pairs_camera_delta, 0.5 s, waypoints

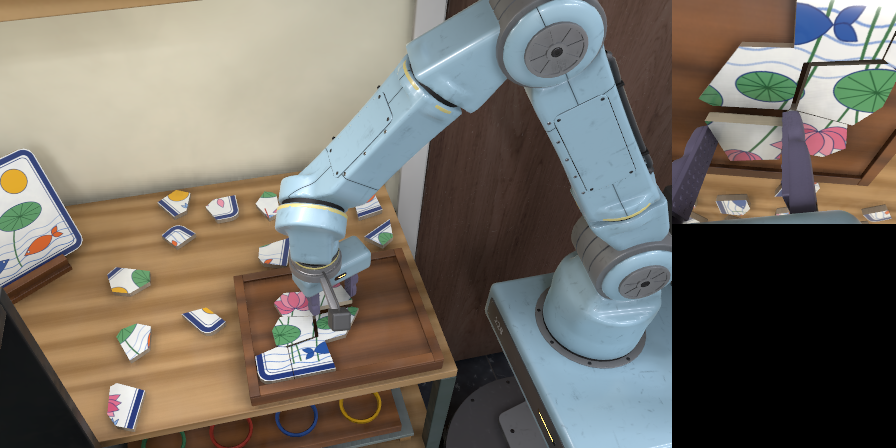R -26 115 915, 1 69 73, -84 40 -37, 50. Base. Camera 1648, -1 -69 -73

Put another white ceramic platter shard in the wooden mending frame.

position x=+0 y=+7 z=+6 rotation rx=-0.5 ry=-1.1 rz=-0.1 grip=-5 | base forward=+0 left=+0 turn_left=+0.0
